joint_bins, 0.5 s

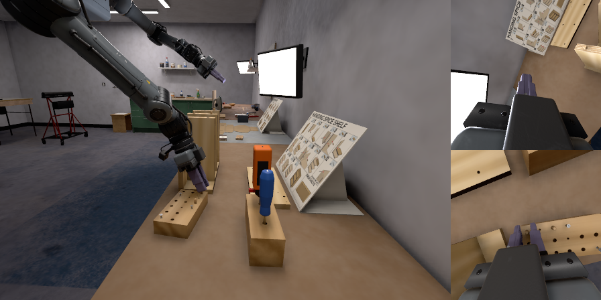R joints 27 38 -75 70 -13 -39 99, 462 -294 928, 41 -11 -91, -27 -96 0, 20. L joints 49 62 -82 114 -6 -33 8, 549 193 1254, 74 -34 -58, -64 -12 -76, 0. Torso joints 780. Base. Camera 480 -922 1227, 8 96 -28, 100 -8 2

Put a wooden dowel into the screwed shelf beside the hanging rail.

127 123 127 119 132 132 125 54 128 128 128 128 128 128 128 1 128 128 128 128
